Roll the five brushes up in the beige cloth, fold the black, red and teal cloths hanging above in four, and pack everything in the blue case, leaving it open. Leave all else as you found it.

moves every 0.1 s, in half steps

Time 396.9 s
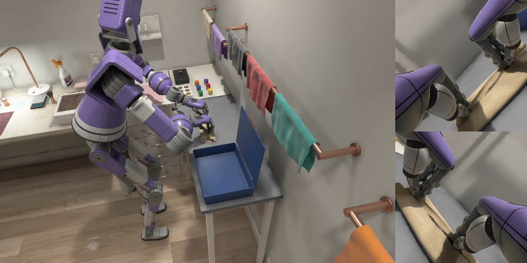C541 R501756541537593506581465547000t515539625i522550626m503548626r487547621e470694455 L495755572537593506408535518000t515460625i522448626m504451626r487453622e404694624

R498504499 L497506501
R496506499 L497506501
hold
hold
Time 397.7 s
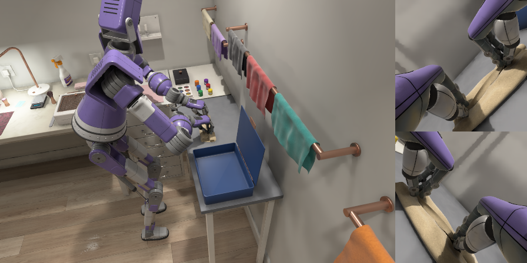C541 R500756541537593506581465547000t515539625i522550626m503548626r487547621e469694455 L495756572537593506408535518000t515460625i522448626m504451626r487453622e403694623

hold
Rt501511496i499494498m501498498r500501500 Lt501490497i499507498m500502499r500498500
Rt501503498i499502500m500505499r500507501 L499500502t500498498i499500499m500496499r500492500
Rt500495499i499512501m500513500r500511500 Lt500506499i499492500m500489500r499484502
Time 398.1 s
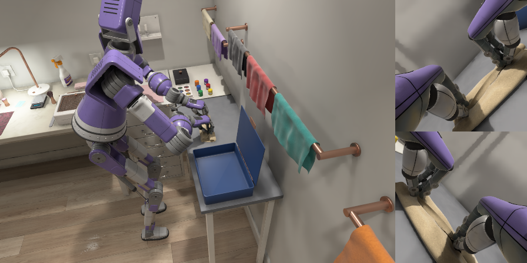C541 R500756541537593506581465547000t515539625i522551626m504549625r487549622e469694455 L494756572536593506408535518000t515460625i522447626m504449625r487451622e403694623

Rt500492500i499513501m500514500r500515501 Lt500509499i499490499m500488500r500489500
Rt500491500i500513500r500509500 Lt500510500i500490499m500491500r500492499
Rt500495500i500504499m500504500r500505500 Lt500507500i500495500
Lt500505500i500499500
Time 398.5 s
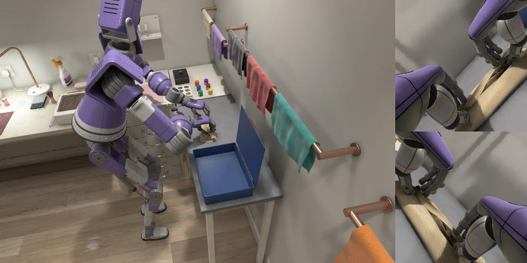C541 R500756541537593506581465547018t515531624i521564626m504563625r487563622e469694455 L494756572537593506408535518016t515468624i521437625m504437625r487438621e403694623

hold
L501500498t500503501
R498498499 Lt500503501
L500500500
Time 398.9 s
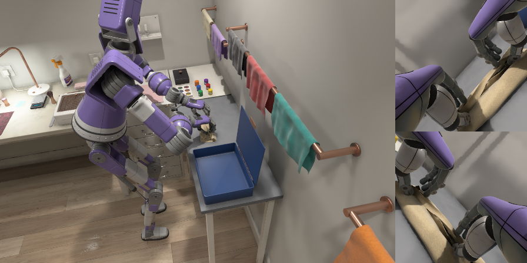C541 R500756541537593506581465547017t515531624i521563626m504563625r487563622e469694455 L494756572536593506408535518018t515470624i521437625m504437625r487437621e403694623

R500498500 L498498499
R500496500 L498498499t501502501
R500494500 L498494499t501501501
R498490499 L499490502
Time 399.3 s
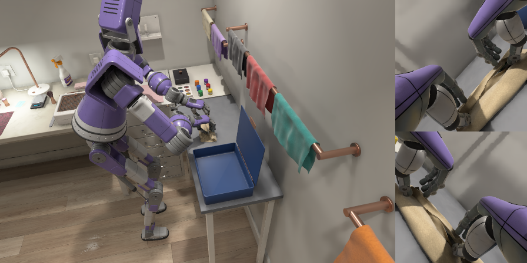C541 R500755541537593506581465547018t515531624i521563626m504563625r487563622e470694455 L494755572536593506408535518020t515472625i521437625m504437625r487437621e403694624

R499484497 L497484501t500498500
R499480497499502502500 L499482502
R499480496501502504500 L499478502499500504500
R501482496498502510500 L502480505498498510500
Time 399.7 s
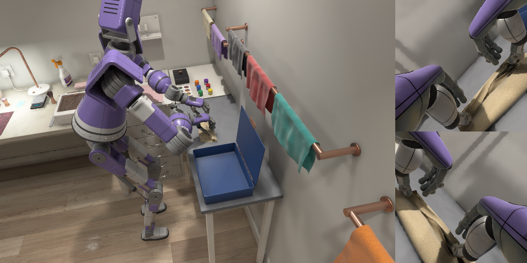C541 R499752540536593506582466546018t515531624i521563626m504563625r487563622e470693454 L494752572536593506408534518018t515470625i521437625m504437625r487437621e403692625

R508482496496502518500e521478495 L505482504496498518500
R512486496496502524500e527472497 L509488505496498524500
R515488495496502528500 L512490507495498530500
R513490494495504532500 L512492507495498532500
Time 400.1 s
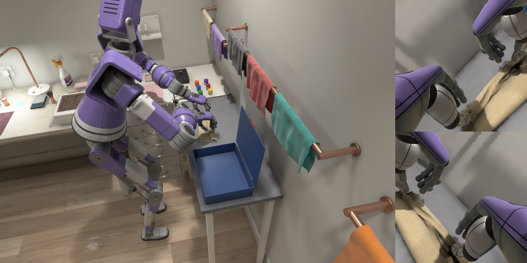C541 R501750539524597503586478546018t515531624i521563626m504563625r487563622e474688453 L495749573524597504404523516018t515470625i521437625m504437625r487437621e410688628

R513490494495504532500 L512492509495496532500
R515490495495502532500 L512492509495496532500e550478509
R515492493495502532500 L512490507495496532500
R515492493495504532500 L512492507495498532500
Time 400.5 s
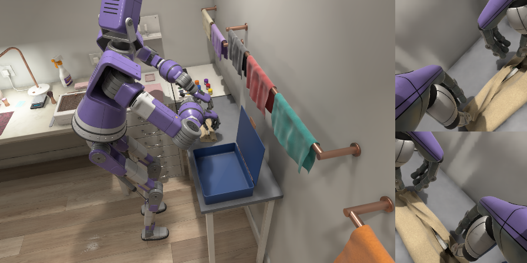C541 R503748538499600499590502544018t515531624i521563626m504563625r487563622e479683453 L496748575498600501401498513018t515470625i521437625m504437625r487437621e420684630

R515490495495504532500 L512492507493498531500
R512492496495502530500e522472510 L512494507494496530500
R512492496494502528500 L511492506494496528500
R510494495496502524500 L509494503496498524500
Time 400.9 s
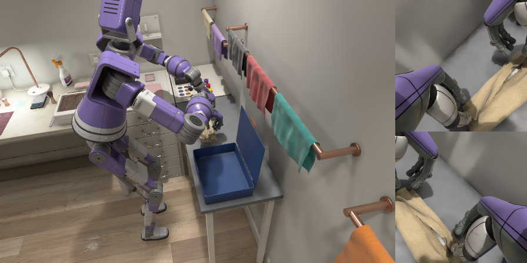C541 R505746536477597496588522541018t515531624i521563626m504563625r487563622e483678454 L498746576477597496403478511018t515470625i521437625m504437625r487437621e428682629

R508496496496502516500 L508496503498500518500
R505496498499502508500 L504498501498500510500
hold
hold
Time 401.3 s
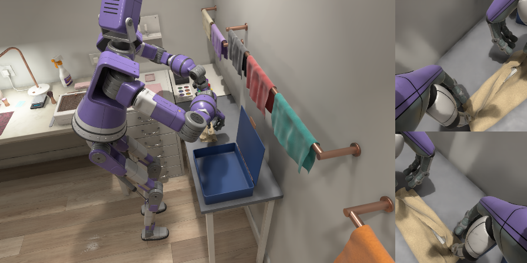C541 R505745536470595495587530540018t515531624i521563626m504563625r487563622e484677455 L499745576469595495405470511018t515470625i521437625m504437625r487437621e431682628

L500500500
hold
R500502500499500502500t500498500i500502500m500502500r500502500 Lt500502499i500498500m500498500r500497500
R501502503499500504500 L502502501499498504500
R504502508498498510500t500498500 L506504502499498508500i500498500
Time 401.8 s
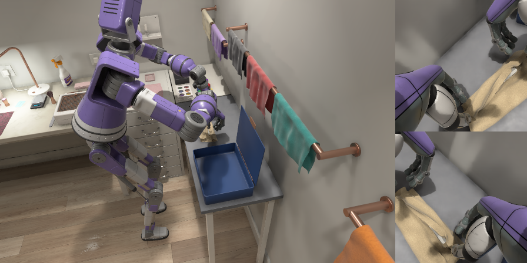C541 R505745536468595495586532540021t515529624i521565626m504565625r487565622e484677455 L499746576468594494406468511021t515472624i521436625m504435625r487434621e432682628

R509504512498498516500 L510506502499498515500
R511506517498498523500 L512508502500498519500
R512508519497498526500 L516510504498498523500
R513508522496498528500 L516510504498498523500
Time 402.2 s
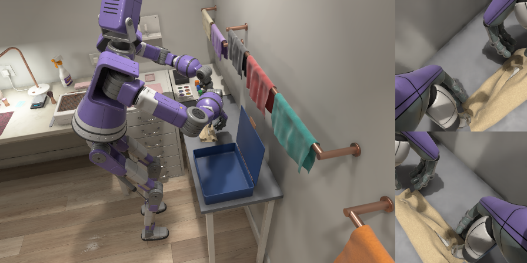C541 R507746539453588492579546541022t515528624i521565626m504565625r487565622e486676462 L501747577455589493411456510022t515472624i521435625m504435625r487434621e437682624

R513508522496498528500 L514510503498496523500
R513508522496498528500 L514510503499496521500
R512508519496498528500 L514510503497498520500
R512508519499498527500 L512506502498498516500
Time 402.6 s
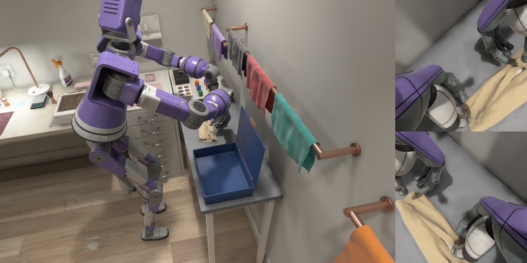C541 R509748543436576489567563540022t515528624i521565626m504565626r487565622e487676474 L503749577442581490418443509022t515472624i521435625m504435625r487434621e444683619

R510508519498498525500 L508504501498498512500
R507506515498498518500
R505504510498498512500 L500502500
R502502505 L500500500502500501500
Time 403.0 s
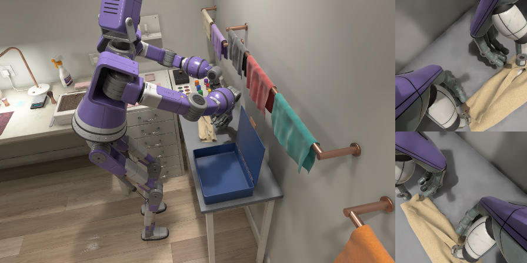C541 R510748546427567488558571540022t515528624i521565626m504565626r487565622e486676486 L504749577439579489420440509022t515472624i521435625m504435625r487434621e447683616

R501502503499500502500
L500500500
R500500500
hold
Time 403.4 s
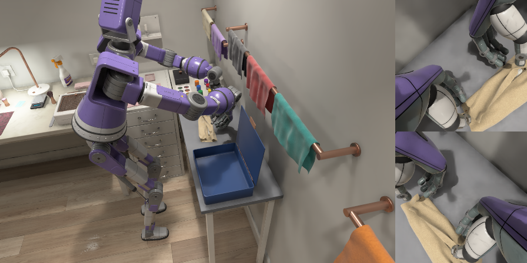C541 R510748546427567488558571540022t515528624i521565626m504565626r487565622e486676487 L504749577439579490421440508022t515472624i521435625m504435625r487434621e447683616

L498500499499500497500t500506500i500493500m500493500r500494500
L494496498499502496500t500512500i500488500m500488500r500488500
L486492497500504489500t500516500i500484500m500484500r500484500
L478488496500506483500t500517500i500483500m500483500r501485500
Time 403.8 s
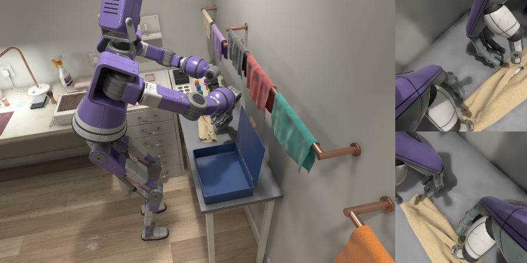C541 R510749546427567488558571540022t515528624i521565626m504565626r487565622e486676487 L502748577443582491418444510051t515486624i521420625m504420625r487419622e445683618

L470484494500506477500t500517500i500483500m500483500r501483500
L465480492501508473500t500517500i500484500m500483500r500483500
L461480490500508470500t500517499i500484499m500483500r500482500e444486544
L457480491500510470500t500512499i500489499m500488500
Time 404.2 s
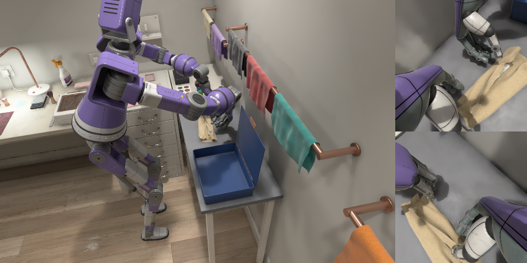C541 R510748546427567488558571540022t515528624i521565626m504565626r487565622e486676487 L495745575460592494409461514096t515508624i521397625m504397626r488397622e435682626

L452484487498510470500r500494500
L445492480498510470500
L440502472496508471500
L432510465495508473500
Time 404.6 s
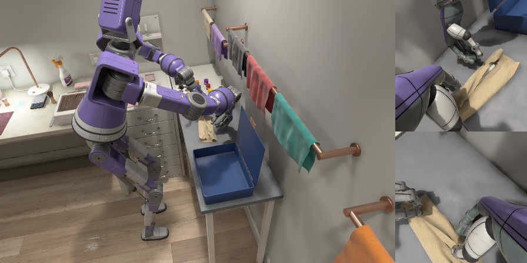C541 R510749546427567488558571540022t515528624i521565626m504565625r487565622e486676487 L485744571481598494404482521096t515512623i521396625m504394625r488393622e421680633

L426518458494510475500
L425520456492510474500
L423524455492508474500
L425524456492508474500
